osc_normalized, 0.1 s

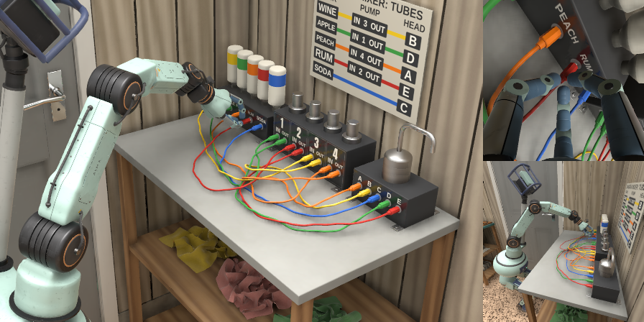R 673 244 59, 73 0 -68, 34 -87 36, 10, tips 0 -13 146, 12 7 146, -10 6 147. Base. Camera -453 -1343 975, 51 71 -48, 82 -58 1

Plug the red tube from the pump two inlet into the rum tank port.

[0.000, 0.000, 0.000, 0.000, 0.000, 0.000, 0.98, 0.000, 0.006, 0.000, -0.006, -0.003, 0.000, 0.006, -0.005, 0.000, 0.000, 0.000, 0.000]
